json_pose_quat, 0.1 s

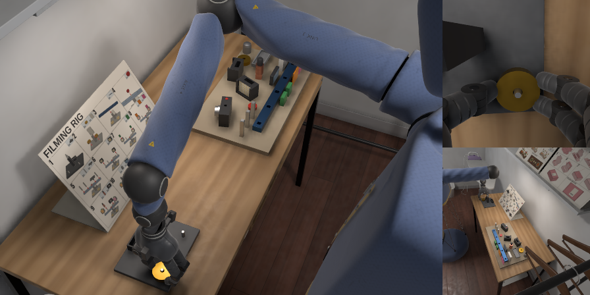R 527 214 34, -1 0 -100, -98 -18 1, 40, tips 0 -32 176, 15 32 178, -15 30 178. Base. Camera 21 590 1156, 43 -52 -73, -77 -64 0
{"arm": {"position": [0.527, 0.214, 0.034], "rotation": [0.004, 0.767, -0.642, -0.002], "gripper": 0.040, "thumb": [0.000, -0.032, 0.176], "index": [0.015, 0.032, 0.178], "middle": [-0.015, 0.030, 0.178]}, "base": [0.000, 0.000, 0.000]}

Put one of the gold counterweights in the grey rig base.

{"arm": {"gripper": 0.027, "thumb": [0.000, -0.033, 0.176], "middle": [-0.015, 0.031, 0.178]}}
